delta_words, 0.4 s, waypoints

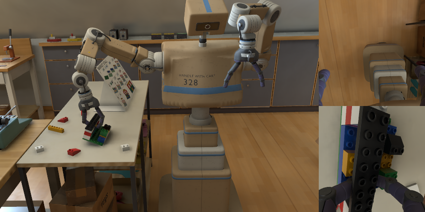R -309 594 1230, 20 98 0, 98 -20 3, 3, tips 0 -12 143, 0 7 143. L 332 373 1132, 0 100 0, -100 0 3, 126, tips 0 75 146, 0 -74 147. Base. Camera 666, -1 38 93, 100 3 0

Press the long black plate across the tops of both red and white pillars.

R left 2 down 1 open 70t500465502i500535504 L right 0 B500500500
